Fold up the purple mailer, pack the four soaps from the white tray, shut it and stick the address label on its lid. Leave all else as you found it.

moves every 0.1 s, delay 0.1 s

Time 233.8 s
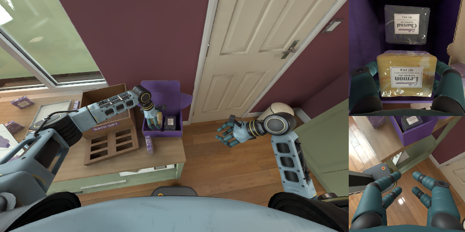C555 R554626309452585523543500590022t519481631i519519631m481519631r481481631e592611228 L472651345518598499501499400077t519546631i519453631m481452631r481546631e410582291 E500554

L499522499
L499517499t500485500i500523499m500523500r500480499
Lt500495500i500508500m500508500r500493500
L499504499t500501500i500499500m500499500r500501500
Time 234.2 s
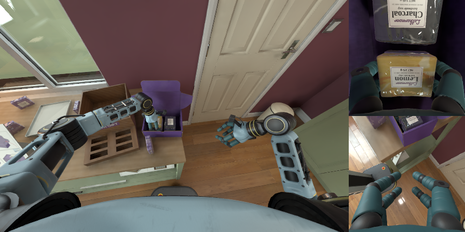C555 R554626309452585523543500590022t519481631i519519631m481519631r481481631e592611228 L471660345518598499501499400077t519546631i519453631m481452631r481546631e413585290 E500554

Lt500503500i500497500m500497500r500503500
L499501499500500500500t500504500i500496500m500496500r500504500
hold
Lm500497500r500503500
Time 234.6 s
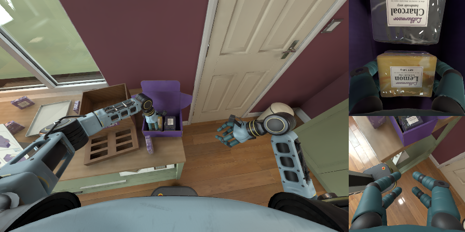C555 R554626310452585523543500590022t519481631i519519631m481519631r481481631e592611229 L471661346517598500501500400083t519550631i519450631m481450631r481548631e413586290 E500554

Lr500503500
Lm500498500r500503500
Lr500503500
L499499498r500504500
L500490498
L500478498e493489503
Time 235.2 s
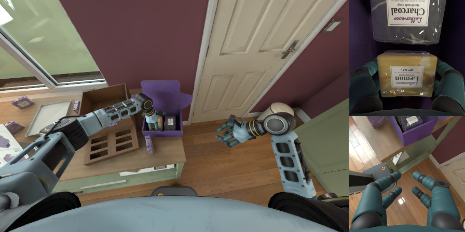C555 R554626310452585523543500590022t519481631i519519631m481519631r481481631e592611228 L471661346517598500501500400086t519551631i519448631m481447631r481551631e413586290 E500554

L500463499m500501500r500501500
L499453499r500499500
L499448498m500502500
R499499500t500498500i500502500m500502500r500498500 L497447497t500494500i500506500m500506500r500494500
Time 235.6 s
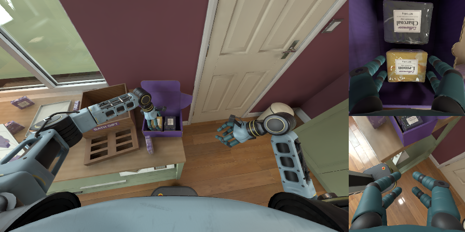C555 R554626310452585523543500590022t519481631i519519631m481519631r481481631e592611228 L471649345518598500501500400086t519551631i519448631m481447631r481552631e410582291 E500554

R494495508500497500500 L487447497500500496500t500488500i500512500m500512500r500488500
R488490518500493501500 L474449496500500492500t500488500i500512500m500512500r500488500
R479483531501488501500e508494553 L459453496500500487500t500488500i500512500m500512500r500488500
R472478541501484502500e509488568 L447458495500500484500t500488500i500512500m500512500r500488500
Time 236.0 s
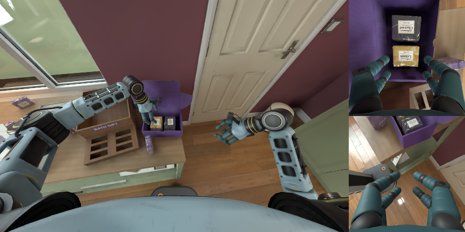C555 R552624313451585520539500592026t519479631i519521631m481520631r481479631e592611232 L467632345522597501501501400065t519540631i519459631m481458631r481542631e403576290 E500554

R467474549501482502500e503483577 L440461494499500482500t500488500i500512500m500512500r500488500
R466472552501481503500e498476580 L438463494500500481500t500488500i500512500m500512500r500488500
R466472555501481503500e488473578 L439463497500500481500t500495500i500511500m500512500r500488500
R467474556501482503500 L442464501500500481500t500495500i500505500m500505500r500495500
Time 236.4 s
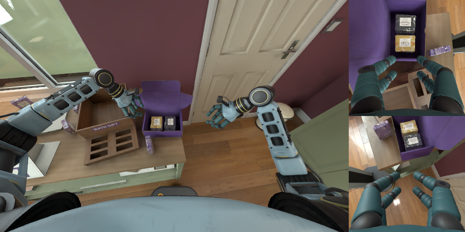C555 R542616328446583510519501598026t519479631i519521631m481521631r481479631e594606255 L449620343541591501501500400037t519526631i519472631m481471631r481529631e389571278 E500554

R469478559501486502500 L454469514500500484500i500505500m500505500r500495500
R471483561501489502500 L469477528500500488500t500495499i500506498m500506498r500494498
R475489561 L488486542500500493500t500499500i500502500m500503500r500497500
R480494559 L503492550t500494499i500508498m500509498r500491498
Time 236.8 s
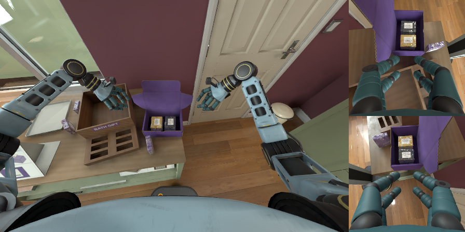C555 R532610348443582501503501600026t519479631i519521631m481521631r481479631e587597278 L435610349556583501501500400026t519521631i519479631m481478631r481522631e384568273 E500554

R485497548 L510497545500500499500t500501501i500499501m500499501r500501501
R490499535 L511498535
R494499519 L508499519
Lm500498500
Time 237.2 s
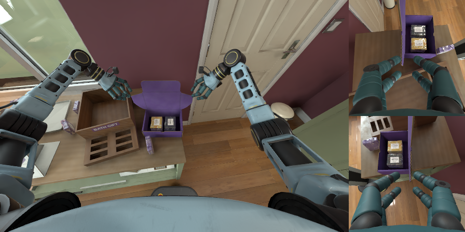C555 R527609362442582500502501600026t519479631i519521631m481521631r481479631e577587290 L437609362558582500501499400025t519521631i519480631m481479631r481520631e395569284 E500554

L502499501r500501500
hold
hold
hold
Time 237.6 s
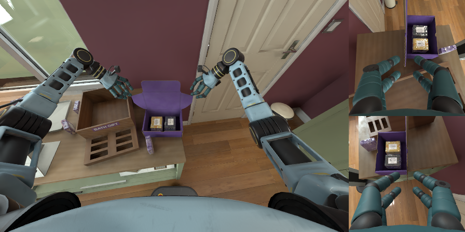C555 R527609364443582501502500600026t519479631i519521631m481521631r481479631e575586292 L438609364557582500501500400027t519522632i519479631m481478631r481522631e397568287 E500554

hold
R494508498500501500500 L507508499e503500502
R488517497500502500500 L513517498500499500500
R482526497500504500500 L519526498500498500500
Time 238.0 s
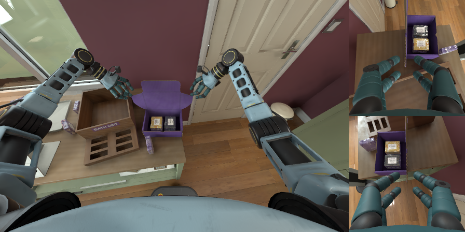C555 R526610364443582501502501600026t519479631i519521631m481521631r481479631e575586292 L439610364557582501501500400027t519522632i519479631m481478631r481522631e397568287 E500554

R479529497501505500500 L521530498
R480528497501504500500 L521528499500498500500
R483523497500503500500 L518523499
R490515498500502500500 L512514498
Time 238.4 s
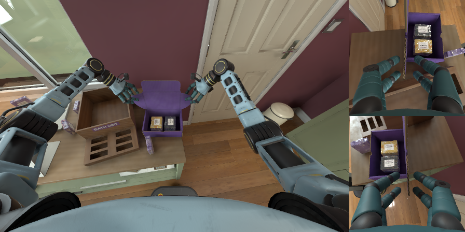C555 R519619364443582504507500600026t519479631i519521631m481521631r481479631e572590290 L445619364557582501503499400027t519522632i519479631m481478631r481522631e399572287 E500554

R495508498
L502502498
Rt500505500i500494500m500495500r500505500 L501500499t500494500i500506500m500505500r500495500
hold
